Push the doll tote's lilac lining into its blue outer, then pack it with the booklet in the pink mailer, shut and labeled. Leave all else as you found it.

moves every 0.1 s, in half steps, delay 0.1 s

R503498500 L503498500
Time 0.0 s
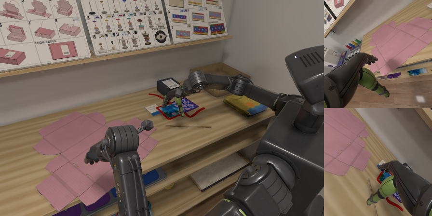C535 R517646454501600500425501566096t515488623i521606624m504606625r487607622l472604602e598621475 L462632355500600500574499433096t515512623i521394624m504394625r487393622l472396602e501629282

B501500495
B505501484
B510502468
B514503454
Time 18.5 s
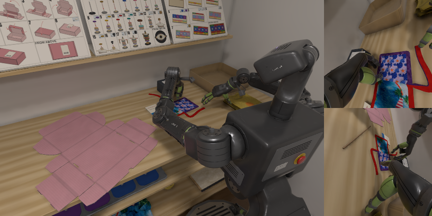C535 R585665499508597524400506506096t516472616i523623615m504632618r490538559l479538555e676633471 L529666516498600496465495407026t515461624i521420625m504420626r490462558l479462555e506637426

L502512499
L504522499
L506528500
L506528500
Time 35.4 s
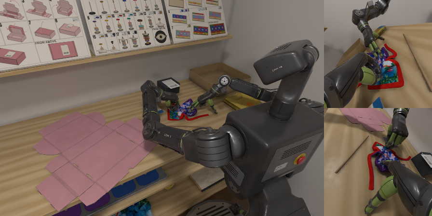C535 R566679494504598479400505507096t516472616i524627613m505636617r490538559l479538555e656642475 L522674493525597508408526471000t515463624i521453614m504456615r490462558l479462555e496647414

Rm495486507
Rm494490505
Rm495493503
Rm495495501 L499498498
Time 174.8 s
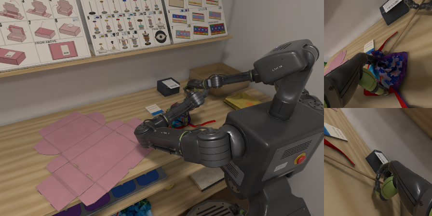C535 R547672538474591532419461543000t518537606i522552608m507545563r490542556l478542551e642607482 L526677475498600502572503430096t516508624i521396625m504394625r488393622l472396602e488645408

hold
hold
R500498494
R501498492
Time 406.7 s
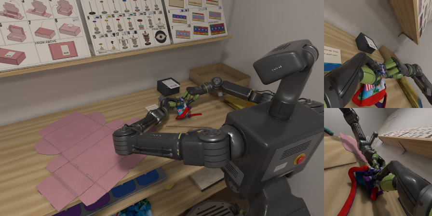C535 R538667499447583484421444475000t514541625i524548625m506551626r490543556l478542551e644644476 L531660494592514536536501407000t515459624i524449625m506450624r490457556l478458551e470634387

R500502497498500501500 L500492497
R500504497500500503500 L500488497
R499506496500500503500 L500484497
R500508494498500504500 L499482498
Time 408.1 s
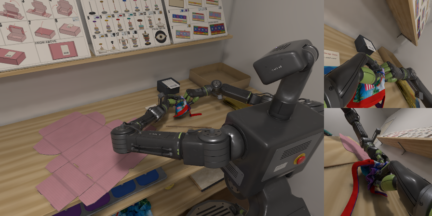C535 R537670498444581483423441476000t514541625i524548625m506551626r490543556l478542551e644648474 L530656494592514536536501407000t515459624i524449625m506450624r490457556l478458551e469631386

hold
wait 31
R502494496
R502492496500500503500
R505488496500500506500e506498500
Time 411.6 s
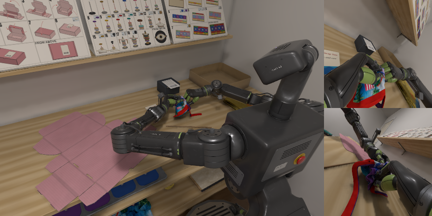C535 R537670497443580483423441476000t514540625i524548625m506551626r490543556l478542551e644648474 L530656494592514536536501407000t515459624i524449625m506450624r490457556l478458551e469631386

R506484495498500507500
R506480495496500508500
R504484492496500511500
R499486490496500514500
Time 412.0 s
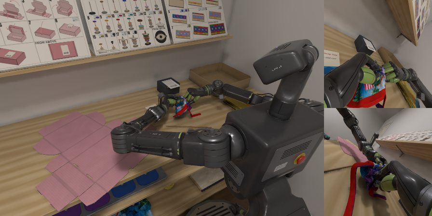C535 R538667496439577481426436477000t514540625i524548625m506551626r490543556l478542551e646648474 L530656494592514536536501407000t515459624i524449625m506450624r490457556l478458551e469631386

R497490490494500515500
R495492491497500513500
R498494491498498510500
hold
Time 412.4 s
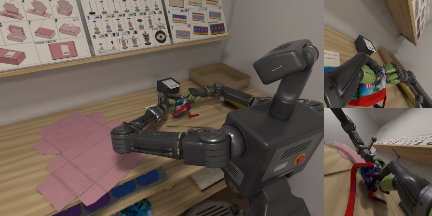C535 R537665495432571480433429479000t514540625i524548625m506550626r490543556l478542551e646652472 L530655494592514536536501407000t515459624i524449625m506451624r490457556l478458551e469631386

R498494494
hold
hold
hold
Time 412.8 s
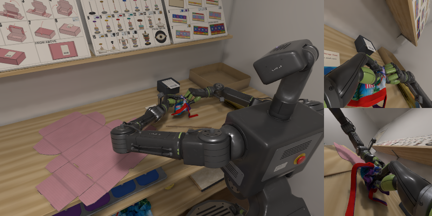C535 R537665495431569479434428480000t514540625i524548625m506550626r490543556l478542551e646653471 L530655494592514536536501407000t515459624i524449625m506451624r490457556l478458551e468631386

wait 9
R499496496502500499500t505537481i495487494m499485490r500500501l500500501
R502498496502500496500t501501500i502516504m501515502r500498504
R506502498503500495500t500460501i502545503m501542502r500497508l501497505
R507504499504500492500t500447498i499554499m501553500r500498505l501497508
R506502498504498492500t500452496i497540496m500554497l501498506
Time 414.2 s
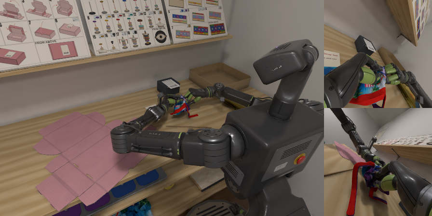C535 R538667495434572480431431479035t515521628i527576630m506565627r490540562l479540554e648652471 L529655494592514536537501407000t515459624i524449625m506451624r490457556l478458551e468630386

R502496493504498492500t500478495i496523494m500548492r500500502l500500503
R499492493504498492500t500494498i497515495m501545489l500500501
R498488494504496492500i498511496m501543487r500500502l500500501
R495486494505496493500t501493498m502540487r500500502
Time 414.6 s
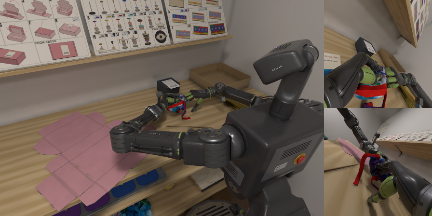C535 R541670496440578482426437478092t514494624i523608623m505594626r490540564l479539559e649650473 L528653494592513537537502407000t515459624i524449625m506451623r490457556l478458551e468629385

R495486494503498495500t501491498
R495484494505498496500t501490497i499501500m503535488
R495484494505498496500t501488496i499499500m503534488
R495484494503496495500t501488496i500498501m503533488
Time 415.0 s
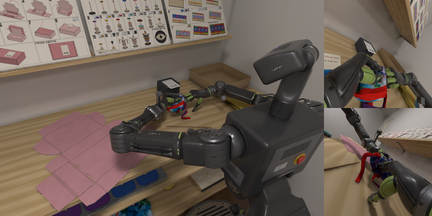C535 R542670496444581483422441477096t515494624i523611622m505602626r490540566l479539560e650648473 L528653494592513537537502407000t515459624i524449625m506451623r490457556l478458551e468629385

R494486492503496495500t501488496i500498501m503532487
R494486492505498496500t501491497i501496502
R495486491505498496500t501493497e498480510
R496486493505496496500t501495498
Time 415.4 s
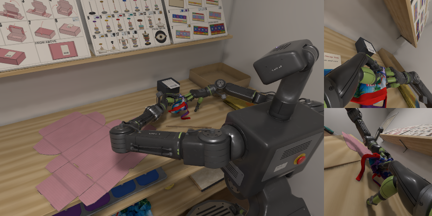C535 R543671497449585484419447477096t516487622i523608623m506606626r490540566l479539560e650645474 L528654494592513537537501407000t515459624i524449625m506451623r490457556l478458551e468629385

R496484493505496496500t500498499 L521514500497502500500
R494482492503496495500t497501500m502525488
R494482492503496495500t500502501m502523489
R494482492505496496500t500503502m502522490
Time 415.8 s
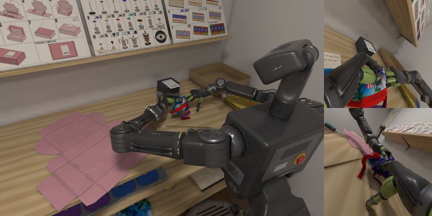C535 R545671497454588486416452476096t516484621i523606624m506611624r490540566l479539560e651642476 L528654494592514537537501407000t515459624i524449625m506451623r490457556l478458551e468629385

R495482491505496496500t500503502m502520491
R496482493503498495500
R495484494505498493500m503518492
R495484494505496493500m502517493
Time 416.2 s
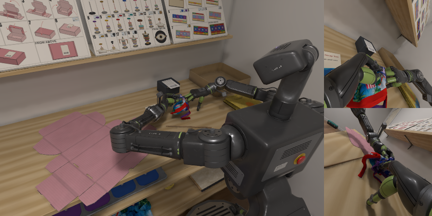C535 R546671498459590487413457475096t515487623i523606624m507612624r490540566l479539560e651639477 L528655494592514537537501407000t515459624i524449625m506451623r490457556l478458551e468630386

R496486493503496495500m502515493
R496486493503496495500m502514494
R498486494505498493500m502513494
R498486494505498493500m502512495 L513506500
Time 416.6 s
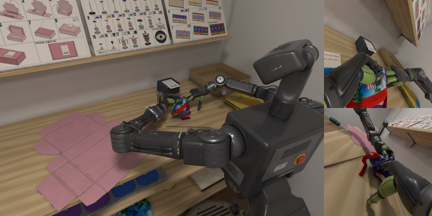C535 R547671498464593489411463474096t515487623i523606624m507612624r490540566l479539560e651637478 L529655494592514537537500407000t515459624i524449625m506451623r490457556l478458551e468630386

R500488494505498493500m502511495
R500488494503496495500m501510496
R500490494502496493500m501509496
R500490497504498492500m502508497
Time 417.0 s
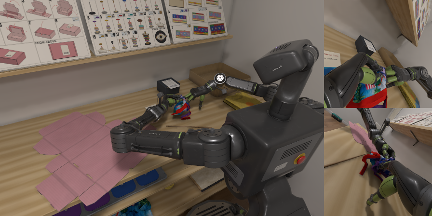C535 R548670498469595490409468473096t515487623i523606624m506612624r490540566l479539560e650634479 L529655494592514536537500407000t515459624i524449625m506451623r490457556l478458551e468630386

R500490497505498493500m502507498
R502490496505498493500m502506498
R503490497504498492500m501504498
R503490497502498493500m501503499
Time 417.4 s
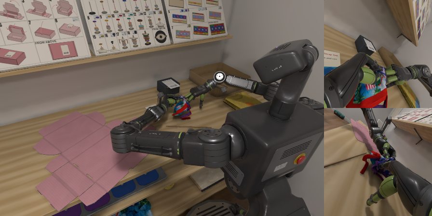C535 R549669498474596493408473472096t515487623i523606624m507612624r490540566l479539560e650632479 L529655494592514536537500407000t515459624i524449625m506451623r490457556l478458551e468630386

R503492497503498495500m501502499
R503494497503498495500m501502500
Rm501501500
Rm501500500
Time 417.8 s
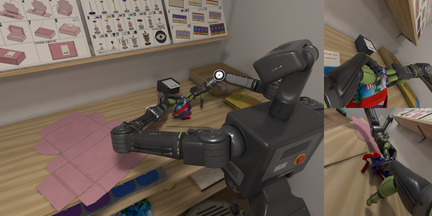C535 R550669498480598494407479471096t515487623i523606624m507611624r490540566l479539560e649630480 L530656494592514536536500407000t515459624i524449625m506451623r490457556l478458551e469631386

Rm501500500
R502496499m501499500
hold
Rm500499500
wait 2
Rm500499500
hold
Rt519488494
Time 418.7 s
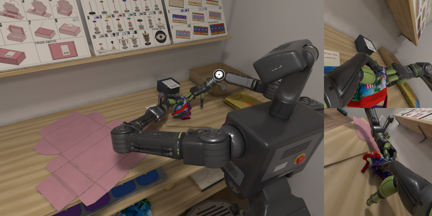C535 R550668498480598494407479471096t515487623i523606624m507607625r490540566l479539560e649630480 L530656494592514536536500407000t515459624i524449625m506451623r490457556l478458551e469631386

Rt519482491
Rt517484491
Rt515492493
Rt518498494
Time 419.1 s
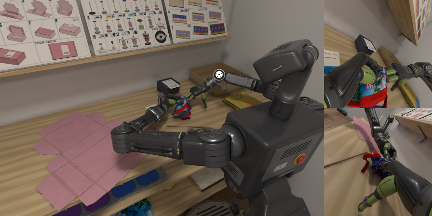C535 R550668498480598494407479471096t536471614i523606624m507606625r490540566l479539560e649630480 L530656494592514536536500407000t515459624i524449625m506451623r490457556l478458551e469631386

Rt519499494
Rt517500494
Rt515500493
Rt516497489
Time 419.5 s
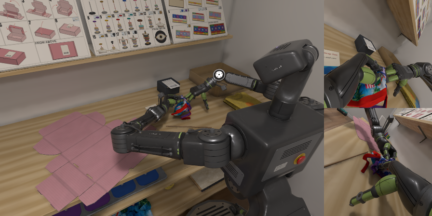C535 R550668498480598494407479471096t562475609i523606624m507606625r490540566l479539560e649630480 L530656494592514536536500407000t515459624i524449625m506451623r490457556l478458551e469631386

Rt516498488
Rt515501490
Rt514503491
Rt513503490
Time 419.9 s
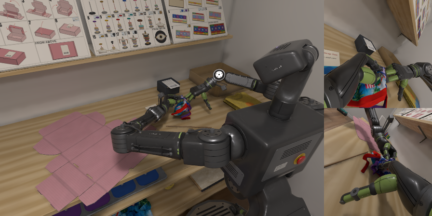C535 R550668498480598494407479471096t580475597i523606624m507606625r490540566l479539560e649630480 L530656494592514536536500407000t515459624i524449625m506451623r490457556l478458551e469631386

R500498497t514502486
R500500497t513502484
R497504497498500504500t511503488
R495506497498500507500
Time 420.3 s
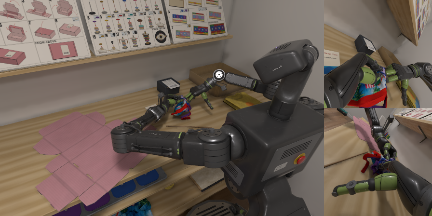C535 R550669498479598494407478471096t598480580i523606624m507606625r490540566l479539560e649630480 L530656494592514536536500407000t515459624i524449625m506451623r490457556l478458551e469631386

R492508496498500507500
R492510496499500508500
R492510496498500510500m500501500
R493510495496500508500
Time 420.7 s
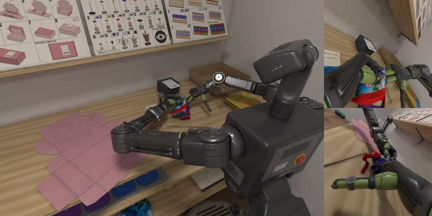C535 R548671498473596492408472471096t603486579i523606624m507606625r490540566l479539560e649633479 L530656494592514536536500407000t515459624i524449625m506451623r490457556l478458551e469631386

R491510495496500508500
R491512495499500508500
R489512493499500508500
R489510493498500507500
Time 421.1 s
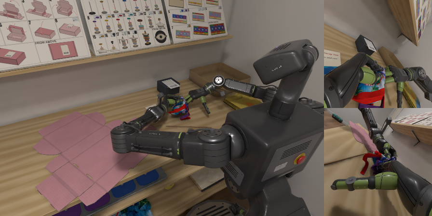C535 R546674497466594490411465472096t603485578i523606624m507605625r490540566l479539560e649638478 L529656494592514536537500407000t515459624i524449625m506451623r490457556l478458551e468631386

R492508494498500504500
R493504495500498503500e493500501
R496502495
R496502495
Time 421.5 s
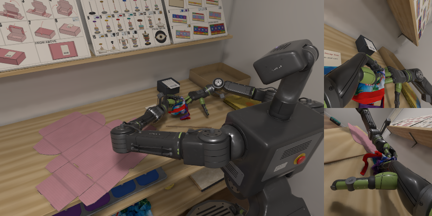C535 R544675497462592489412460473096t603485578i523606624m507605626r490540566l479539560e649640477 L529656494592514536537500407000t515459624i524449625m506451623r490457556l478458551e468630386

hold
hold
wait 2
R499496496500500494500 L507496499
R499492496502500493500 L506496498
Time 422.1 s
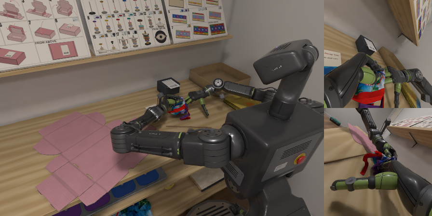C535 R544675497462592489412460473096t603484578i523606624m507605626r490540566l479539560e649640477 L529656494592514536537500407000t515459624i524449625m506451623r490457556l478458551e468630386

R499488496505498488500 L503496497
R500484497506498482500 L502496496
R500482497506500482500 L499498496
R502480499504500483500 L497498497
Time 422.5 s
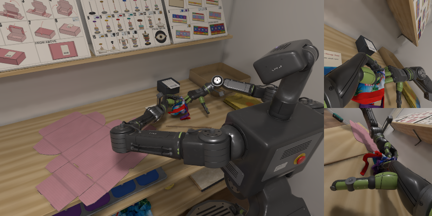C535 R545673497470595491409469472096t603484578i523606624m507605626r490540566l479539560e648636478 L528656493592514536537500407000t515459624i524449625m506451623r490457556l478458551e468630385

R502482499504500486500 L497498497
R502486499504500492500
R500492497502498496500
L503500497
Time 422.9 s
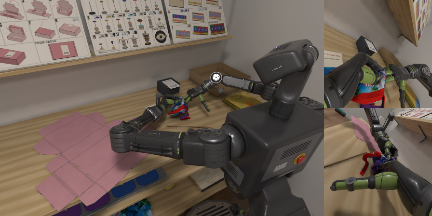C535 R545671497478597493407477471096t603484578i523606624m507605626r490540566l479539560e646632480 L527656493592514536536500407000t516459624i524449625m506451623r490457556l478458551e468629385

R502496499
R502496499
hold
L503498500
Rt490504516
Rt487513522
Rt485520521
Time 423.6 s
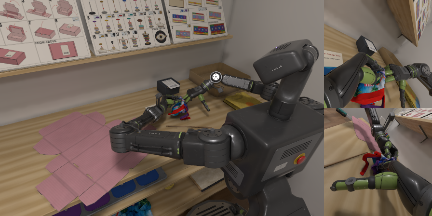C535 R545671497478597493407477471096t597486587i523606624m506605626r490540566l479539560e646631480 L527656493592514536536500407000t516459624i524449625m506451623r490457556l478458551e468629385

Rt483522518
Rt480517514
Rt478512512
Rt478506510
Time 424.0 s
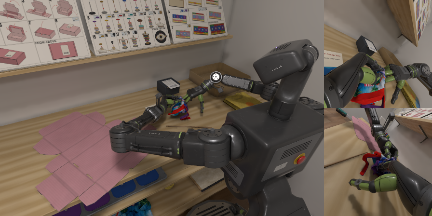C535 R545671497478597493407477471080t574510611i523606624m506605626r490540566l479539560e646631480 L527656493592514536536500407000t516459624i524449625m506451623r490457556l478458551e468629385

Rt479502508
Rt480500506
Rt480500505
Rt480500504
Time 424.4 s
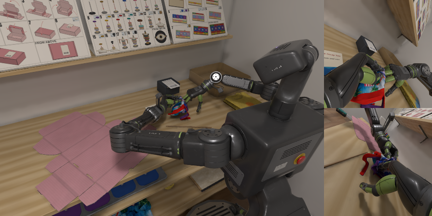C535 R545671497478597493407477471076t547514621i523606624m506605626r490540566l479539560e646631480 L527656493592514536536500407000t516459624i524449625m506451623r490457556l478458551e468629385

Rt480501503
Rt480502501
Rt485502500
hold
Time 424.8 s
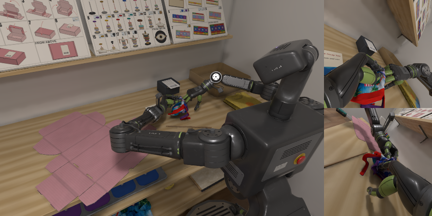C535 R545671497478597493407477471075t524515625i523606624m506605626r490540566l479539560e646631480 L527656493592514536536500407000t516459624i524449625m506451623r490457556l478458551e468629385

hold
hold
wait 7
R504492499502500499500
R506488500502500496500 L502496499502500499500
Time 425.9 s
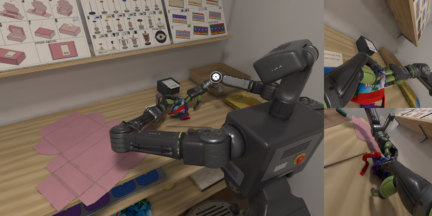C535 R545671497478597493407477471074t515516624i523606624m506605626r490540566l479539560e646631480 L527656493592514536536500407000t516459624i524449625m506451623r490457556l478458551e468629385

R510480502504500492500 L502494499502500496500
R513476503505500491500 L502492499502500493500
R515472503504500489500 L502490499504500492500
R517472504503500487500 L502490499504500492500
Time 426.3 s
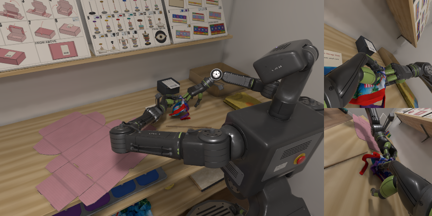C535 R548667498484599496406484470075t515516624i523606624m507606625r490540566l479539560e646626481 L527655493593510536536500407000t516459624i524449625m506451623r490457556l478458551e468630385

R515470506503500487500 L502490499504500492500
R513468503505500488500 L502490499504500492500
R508464501504500486500 L502488499505500491500
R504462502504500486500e478460505 L502488499505500491500
